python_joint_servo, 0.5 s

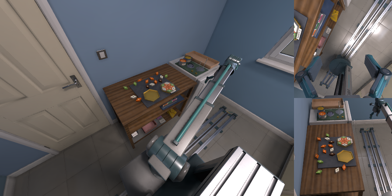R joints 77 104 128 133 7 -100 161, 237 -692 1076, 13 -3 -99, -83 -55 -10, 96. Torso joints 641. Base. Camera 20 122 1629, 55 -37 -75, -56 -83 0
arm.servo_j([1.346, 1.811, 0.128, 0.133, 0.127, -1.751, 2.817])
arm.gripper.move(0.096)
torso.move(0.641)
base.move(0.000, 0.000, 0.000)

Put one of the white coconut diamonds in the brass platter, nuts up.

arm.servo_j([1.346, 1.809, 0.129, 0.134, 0.127, -1.749, 2.817])
base.move(0.000, 0.081, 0.000)
